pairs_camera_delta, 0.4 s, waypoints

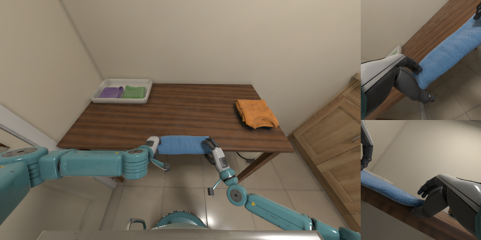R 121 136 592, -41 -22 89, 1 -97 -23, 42, tips 15 19 124, 21 75 125, 4 76 125. L -108 149 565, 3 57 82, 1 82 -57, 73, tips 15 -3 125, 21 -91 125, 4 -91 125. Base. Head 0 49. Camera 1353, 0 -66 -75

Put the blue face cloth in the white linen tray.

R: position x=+0 y=+6 z=+0 rotation rx=+0.1 ry=+0.0 rz=+0.1 grip=-14 thumb thumb_x=+0 thumb_y=+7 thumb_z=+0 index index_x=+0 index_y=-9 index_z=+0 middle middle_x=+0 middle_y=-9 middle_z=+0 | L: position x=+0 y=+5 z=+10 rotation rx=+16.4 ry=+0.0 rz=+0.0 grip=+1 thumb thumb_x=+0 thumb_y=+0 thumb_z=+0 index index_x=+0 index_y=+1 index_z=+0 middle middle_x=+0 middle_y=-1 middle_z=+0 | base forward=+0 left=+0 turn_left=+0.0 | head pan=+0.1 tilt=+0.0
